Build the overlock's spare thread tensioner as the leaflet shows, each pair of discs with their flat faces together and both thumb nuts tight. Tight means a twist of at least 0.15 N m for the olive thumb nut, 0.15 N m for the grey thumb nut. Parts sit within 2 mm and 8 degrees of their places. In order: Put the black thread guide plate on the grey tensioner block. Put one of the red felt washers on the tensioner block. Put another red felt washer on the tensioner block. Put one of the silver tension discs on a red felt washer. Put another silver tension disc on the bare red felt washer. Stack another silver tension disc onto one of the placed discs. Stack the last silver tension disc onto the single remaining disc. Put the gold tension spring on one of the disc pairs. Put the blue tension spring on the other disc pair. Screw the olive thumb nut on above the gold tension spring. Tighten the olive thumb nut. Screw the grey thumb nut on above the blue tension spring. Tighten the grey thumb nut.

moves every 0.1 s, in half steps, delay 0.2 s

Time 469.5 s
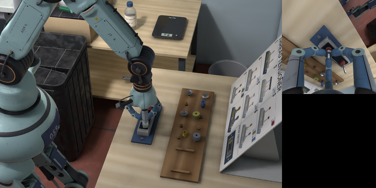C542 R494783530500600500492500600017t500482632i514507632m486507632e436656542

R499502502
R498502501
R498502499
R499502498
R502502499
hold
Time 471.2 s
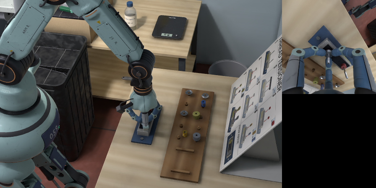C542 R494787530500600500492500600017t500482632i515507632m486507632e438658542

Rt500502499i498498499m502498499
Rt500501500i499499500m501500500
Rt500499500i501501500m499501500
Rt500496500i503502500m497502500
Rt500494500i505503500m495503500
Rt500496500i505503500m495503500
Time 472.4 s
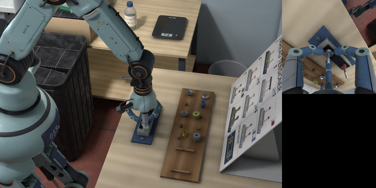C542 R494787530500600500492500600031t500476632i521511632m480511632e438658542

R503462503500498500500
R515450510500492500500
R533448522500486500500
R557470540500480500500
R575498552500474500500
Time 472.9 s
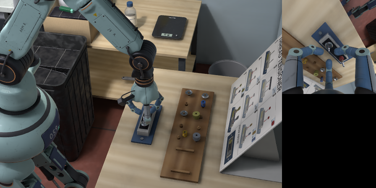C542 R497777532500600500488500599031t500476632i520512633m480512632e434655543

R584510558501472502500
R584508558500472500500
R582508556499474498500
R584508558501474498500
R584508558502472499500
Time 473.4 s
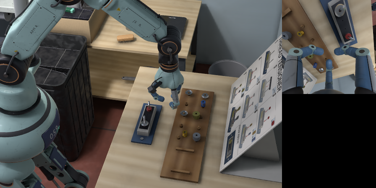C542 R518776546500600499464500593031t500476632i520512633m480512632e445662548

R584508558500472500500
R584512558499472498500
R579516553501474498500
R564526544501476498500
R543536529501482498500
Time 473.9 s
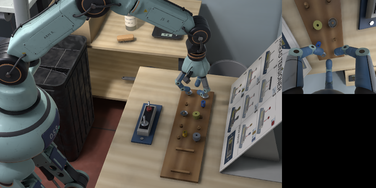C542 R541779562499600500441500581031t500476632i520512633m480512632e460678555

R525536516499488498500
R510530506
R502518501
R500510500502500499500
hold
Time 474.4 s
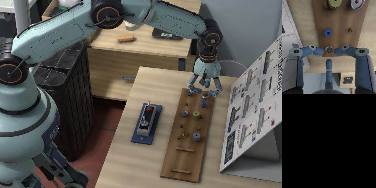C542 R549788568500600499432500573031t500476632i520512633m480512632e469691559

hold
R500502500
R499514502
R499524502
R498524501
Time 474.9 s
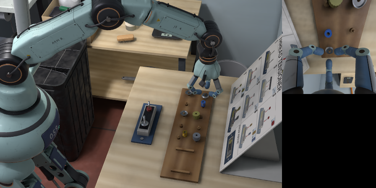C542 R549789568500600500432500573031t500476632i520512633m480512632e469692559

R500520500
R500512500
hold
hold
Rt500505500i496498500m504498500
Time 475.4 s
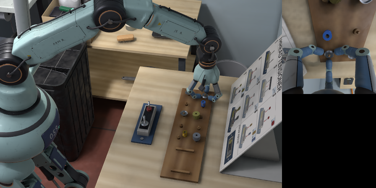C542 R549794569500600500432500573031t500476632i520512633m480512632e470694560

hold
Ri496498500m504498500
Rt500503500i496498500m504497500
Rt500503500i496498500m504497500
Rt500499500i499500500m500499500
Rt500500499i497498498m503498498
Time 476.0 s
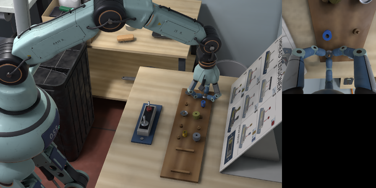C542 R549794569500600500432500573021t500482633i516509633m484509633e470694560

Rt500501499i496498497m504498497
Rt500503498i496497497m505498497
Rt500503499
R500500500
R500492500
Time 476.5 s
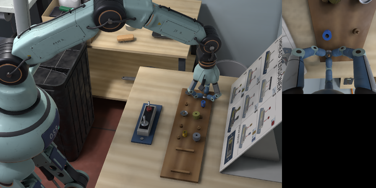C542 R549794569500600500432500573018t500482632i515508632m485508632e470694560

R500480500
R500460500500502500500
R495442497500504500500
R476428490500508500500
R453428482500510500500
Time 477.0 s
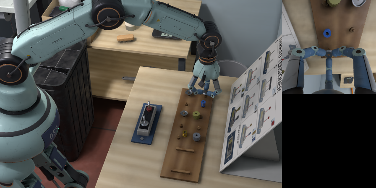C542 R549787569500600500432500574018t500482632i515508632m486508632e469692559

R429450470500512500500
R411480463501512502500
R404496460501512502500
R404500460499512502500
R402500461499512502500
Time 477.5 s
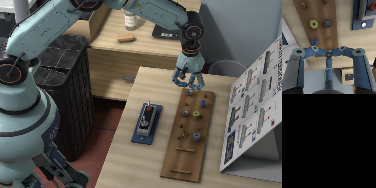C542 R532775561501600500440500580018t500482632i515508632m486508632e456672556

R404500460501512502500
R410500461500512500500i497498499m502498499
R418500467500512500500
R437504476
R460508484499504502500
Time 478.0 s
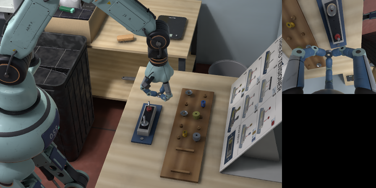C542 R506775550501600500450500587018t500482632i515508632m486508632e439657551

R483508492
hold
R500500500
hold
hold
hold
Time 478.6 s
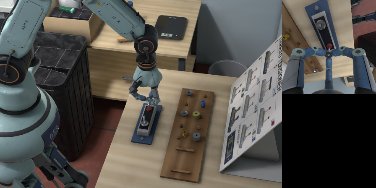C542 R498776547500600500453500588018t500482632i515508632m486508632e434654549

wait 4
R500504500
R499508502
R499510502
R500508500
R502510499
R500510500
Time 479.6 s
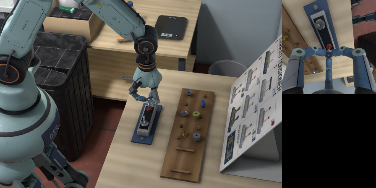C542 R498777548500600500453500588018t500482632i515508632m486508632e434655549

R500510500
R500510500
R500510500
R500510500
R500510500
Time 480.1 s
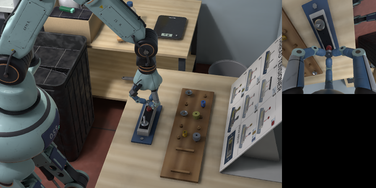C542 R498780547500600500453500588018t500482632i515508632m486508632e436656549

R500510500
R500510500
R500510500
R500510500
R500500500
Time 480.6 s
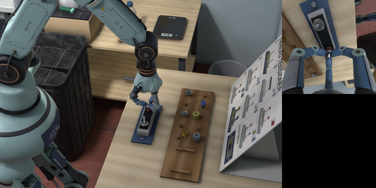C542 R498783547500600500453500588018t500482632i515508632m486508632e438657549

hold
hold
hold
hold
hold
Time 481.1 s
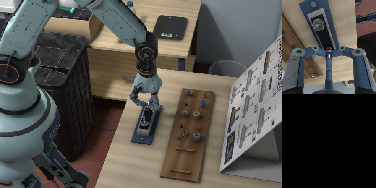C542 R498783547500600500453500588018t500482632i514508632m486508632e438657549

R498500501
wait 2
R501502498
Rt500503498i498497498m501497499
R502502501
hold
R501502502
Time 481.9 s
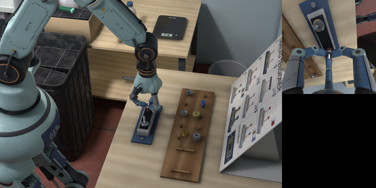C542 R498783547500600500453500588018t500482632i514508632m486508632e438657549

hold
R500502500
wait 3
R500502500
R500506500
R500510500
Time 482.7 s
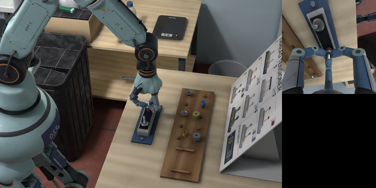C542 R498784547500600500453500588018t500482632i515508632m485507632e438657549

R500510500
R500510500
R500510500m502499499
R500508500
hold
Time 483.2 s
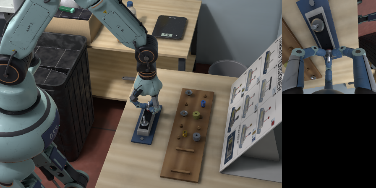C542 R498786547500600500453500588018t500482632i515508632m485507632e440658549

hold
hold
Rt500501499i499499499m501499500
Rt500500501i499500500m501500500
Rt500498500i502501500m498501500
Rt500496500i504502500m496502500
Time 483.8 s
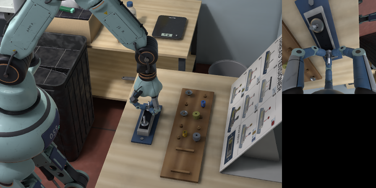C542 R498787547500600500453500588018t500482632i515508632m485507632e440658549

Rt500495500i505503500m495503500
Rt500497500m496503500
Ri502502500
hold
R500498500m499501500
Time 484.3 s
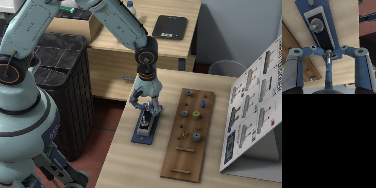C542 R498787547500600500453500588028t500477632i519510632m481510632e440658549

R500496500
R500486500
R500472500
R505458505
R520446513
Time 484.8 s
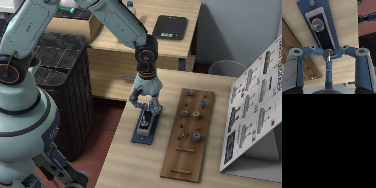C542 R498785547500600500453500588030t500477632i520511632m480511633e439658549

R543456528
R566484544
R581506554
R586514557
R584514556
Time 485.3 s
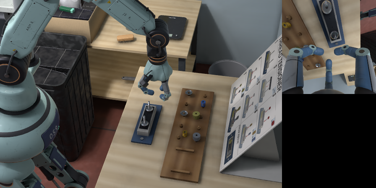C542 R509776555500600500453500588030t500477632i520511632m479511633e439657552

R581514554
R574520548
R556530536
R536534525
R518530512
